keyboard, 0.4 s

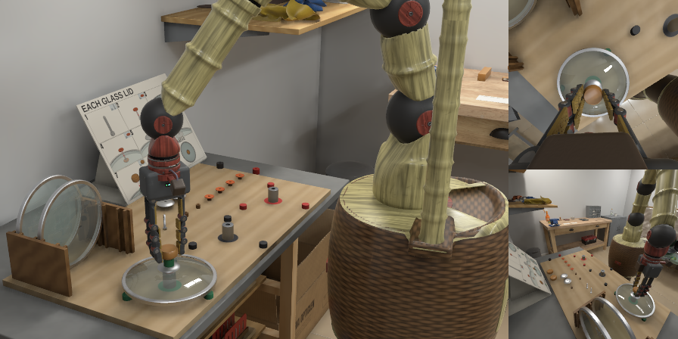R -174 665 1249, 0 100 0, 88 0 47, 40. Base. Camera 772, 0 37 93, 100 -1 0

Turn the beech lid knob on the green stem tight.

> e48 x6
